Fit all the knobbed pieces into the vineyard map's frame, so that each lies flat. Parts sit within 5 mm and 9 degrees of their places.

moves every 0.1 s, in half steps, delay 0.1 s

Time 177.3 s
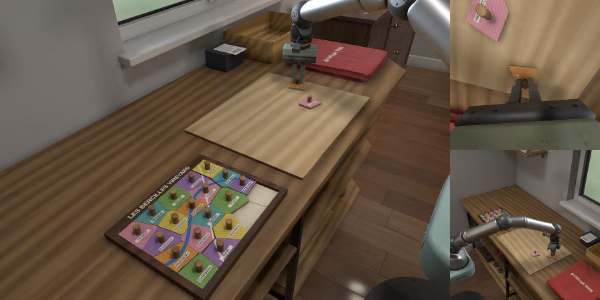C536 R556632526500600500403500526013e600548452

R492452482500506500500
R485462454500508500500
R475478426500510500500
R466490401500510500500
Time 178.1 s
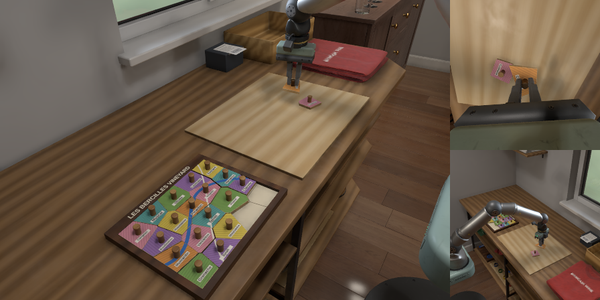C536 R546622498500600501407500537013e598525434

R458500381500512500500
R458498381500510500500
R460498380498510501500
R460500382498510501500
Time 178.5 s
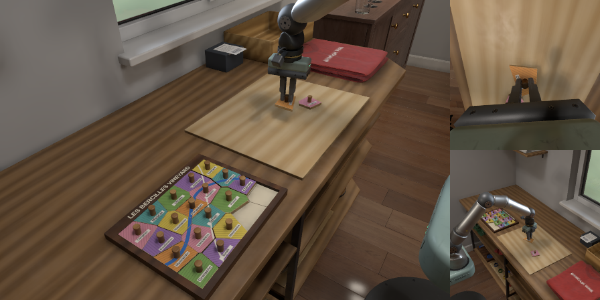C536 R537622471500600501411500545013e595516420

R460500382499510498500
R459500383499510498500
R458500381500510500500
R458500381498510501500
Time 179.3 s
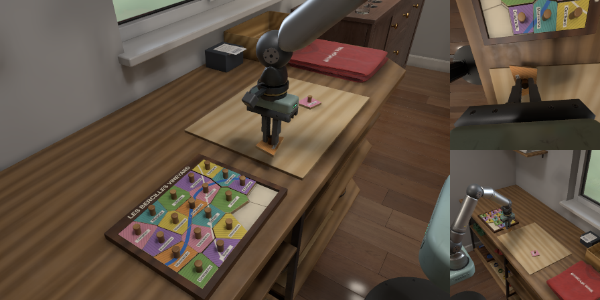C536 R519622418500600500419500559013e588509397

R459500383498510501500
R459500383498510501500
R460500387500510500500
R467506403500510500500
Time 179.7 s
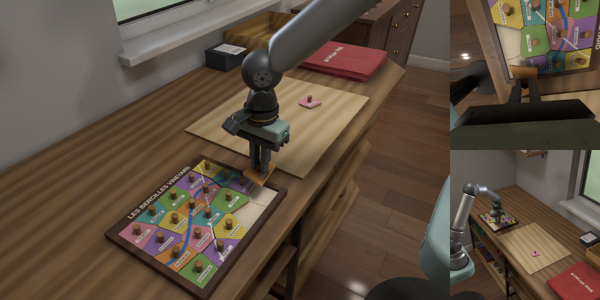C536 R508622389500600500424500566013e581511385

R475514426500510500500
R486524458498508501500
R492530482
R498528496
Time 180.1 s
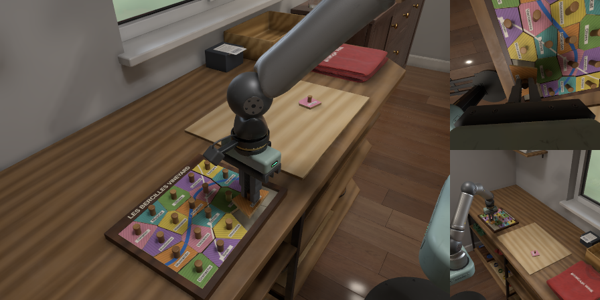C536 R504625375500600500429500570013e577513381

R500522500
R501512502
hold
R500500500
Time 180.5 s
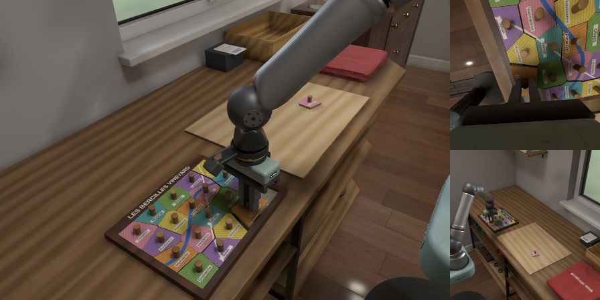C536 R504630375500600499429501570013e574515381

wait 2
R500502500
R498504501
R500510500
R500512500
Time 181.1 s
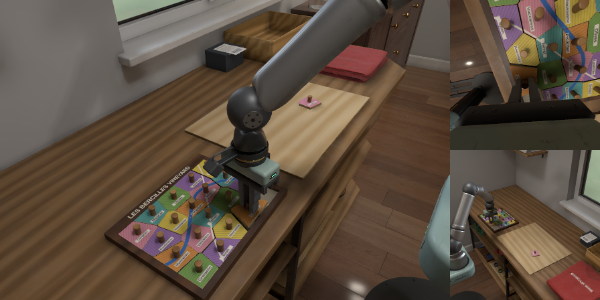C536 R503630375500600499429500570013e574515381

R500512500
R500510500
R500508500
R500506500
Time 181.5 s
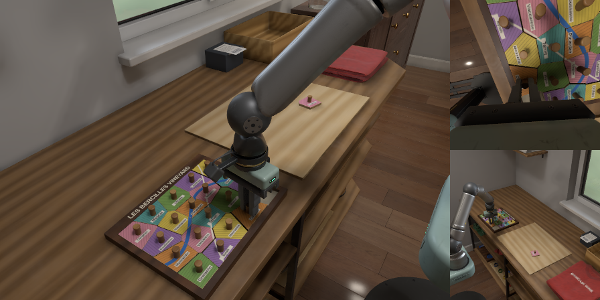C536 R503633375500600499429500570013e573516381

hold
hold
R500502500500500500515
hold
hold
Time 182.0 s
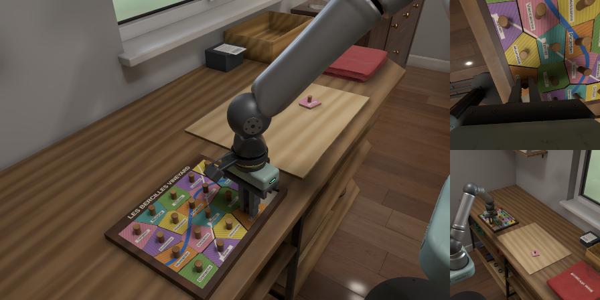C536 R503633375500600499429500570013e573516381

hold
R500492500
R500478500
R502466504
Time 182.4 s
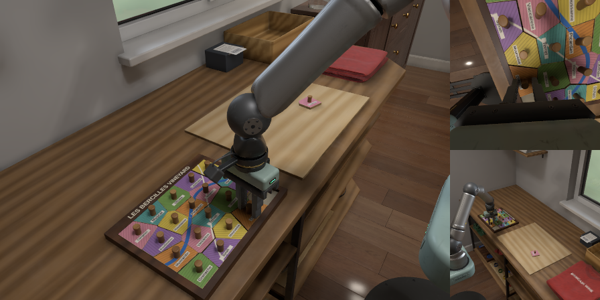C536 R503632375500600499429500570028e574516381

R507460512
R516466532e529480503
R528484560
R539496581
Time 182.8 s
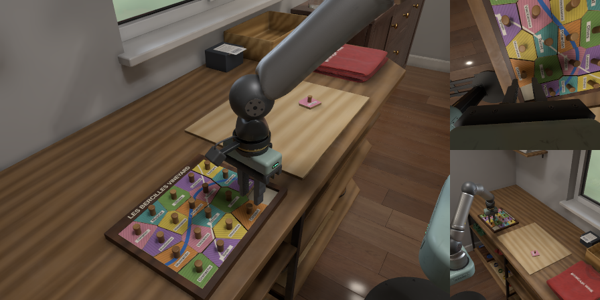C536 R505625378500600499429500570028e578512382

R546500598
R548500603
R550500607
R552500606
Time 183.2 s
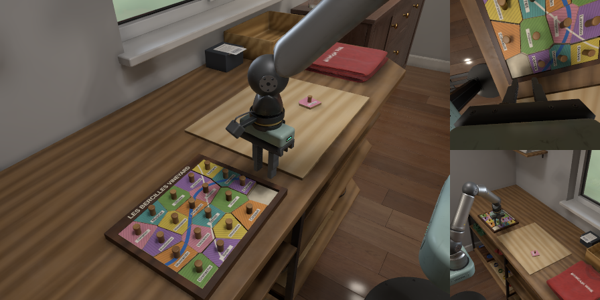C536 R515625399500600499429500570028e585509389

R551500604
R549500605
R549500605
R550500607
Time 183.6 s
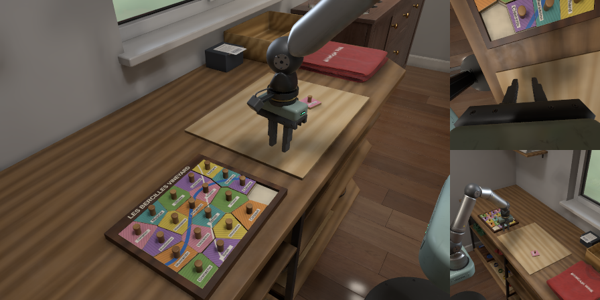C536 R526625422500600499429501570028e591508398

R550500607
R549500605502500499500
R551500604
R551500604
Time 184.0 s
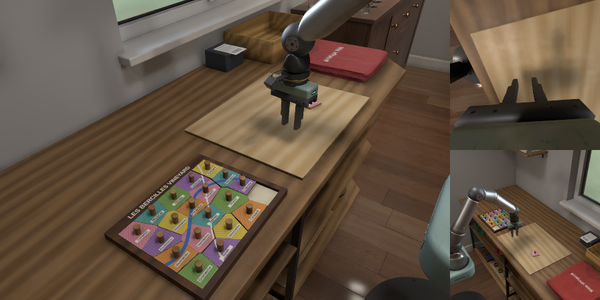C536 R537625446500600499429500570028e596509407

R550500607
R549500605
R549502605
R550502602
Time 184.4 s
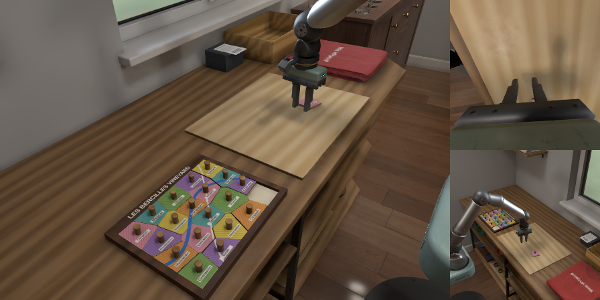C536 R548624469500600500429500570028e599512417

R545500596
R537502576
R524508551
R512510528
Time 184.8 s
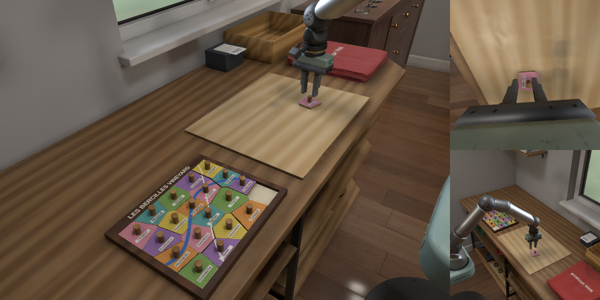C536 R559625491500600499429500570028e603519429

R505510511
R501508502
hold
hold
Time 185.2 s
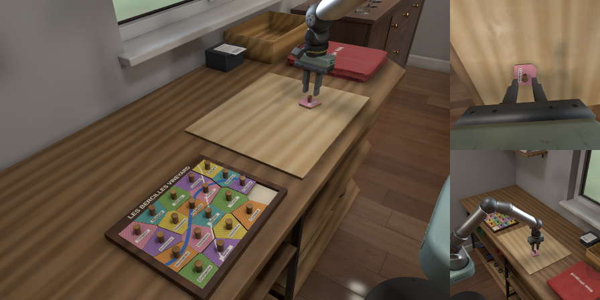C536 R560627493500600500429500570028e603520430

hold
R500508500
R500518500
R500524500
R500522500e488506503
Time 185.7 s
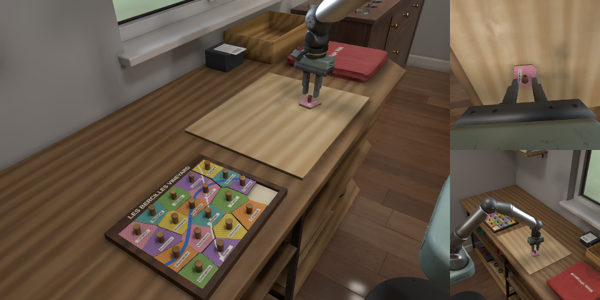C536 R560630493500600500429500570028e602521431

R500516500e489504500
R499510498e496504502
R500506500
R500502500
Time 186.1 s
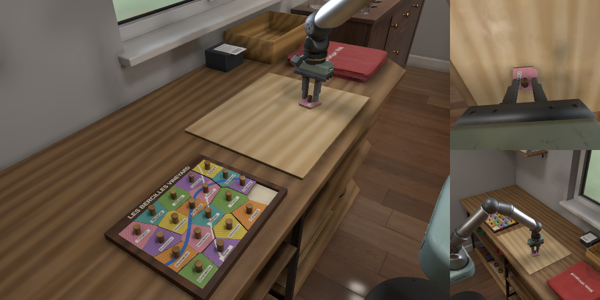C536 R560633493500600500429500570028e601522431

hold
R500500500500500500471
hold
hold
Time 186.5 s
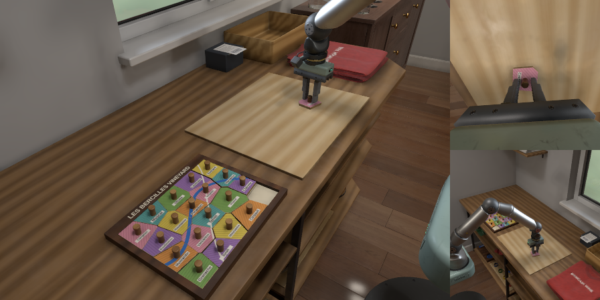C536 R560633493500600500429500570014e601522431

hold
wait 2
R500486500
R499470498500498500500
R497456493500496500500
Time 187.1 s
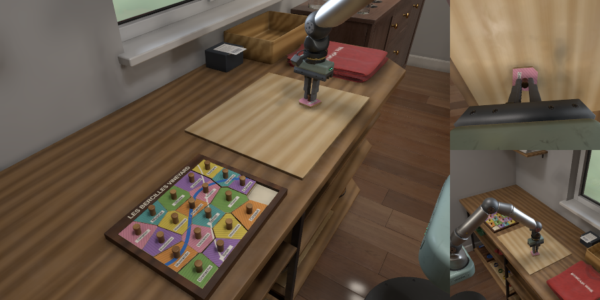C536 R560631493500600500429500570013e601522431

R492452482500494500500
R480464458500494500500
R468480431500492500500
R457492410500490500500
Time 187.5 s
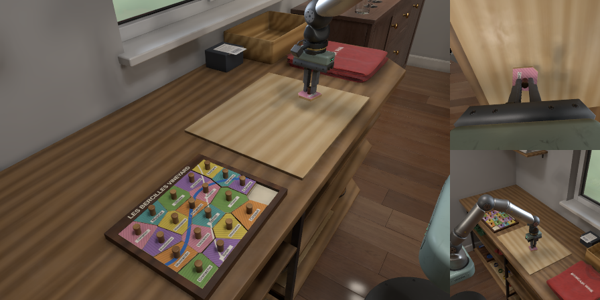C536 R557623486500600500426500567013e602517426

R451496395500490500500
R449500391500492500500
R451500390500492500500
R448500389497492499500
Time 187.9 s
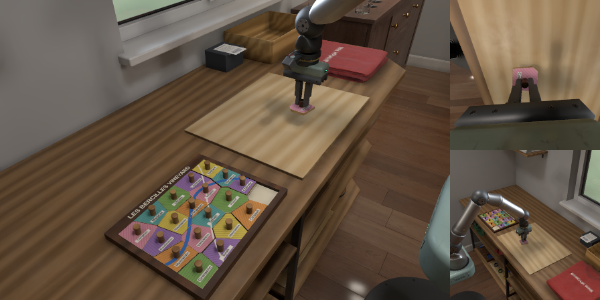C536 R546622463500600501421499561013e600511415

R448500389497490499500
R449500391500490500500
R448500389500492500500
R448500389500492500500
